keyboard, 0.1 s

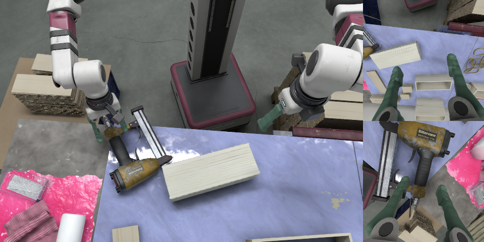R -204 790 296, 7 93 -36, -88 -12 -46, 63. L 247 600 260, 0 100 0, 96 0 28, 100. Camera 885, 1 92 39, 100 -1 0

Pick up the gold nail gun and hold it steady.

-
